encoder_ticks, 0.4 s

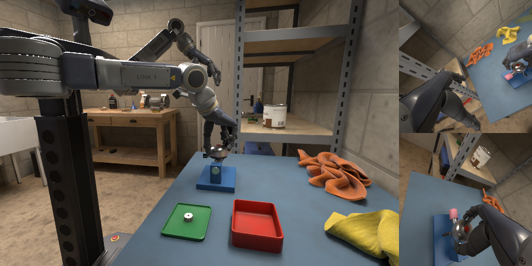R joints 42 91 -91 78 102 -54 -19, 584 -141 108, 0 -1 -100, 63 78 -1, 63, tips 15 8 124, 23 86 126, 6 86 125, -10 41 66, -21 39 60. L joints -60 94 48 93 -77 -100 -28, 498 79 315, 0 0 -100, -100 0 0, 96, tips 15 12 123, 23 -106 124, 6 -106 125, -10 -40 66, -21 -39 60. Torso joints 547. Base. Camera 637 -707 279, -19 96 -21, 98 19 -1
2528,3080,1016,2932,3205,1431,1828,63,15,8,124,23,86,126,6,86,125,-10,41,66,-21,39,60,1360,3119,2591,3109,1177,909,1734,96,15,12,123,23,-106,124,6,-106,125,-10,-40,66,-21,-39,60,547,0,0,2048

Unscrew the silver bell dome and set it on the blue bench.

2500,3219,870,3065,2948,1520,2519,63,15,8,124,24,86,125,6,86,125,-10,41,65,-21,39,59,1360,3118,2592,3110,1178,910,1733,96,15,12,123,23,-106,124,6,-106,125,-9,-40,67,-21,-39,60,547,0,0,2048
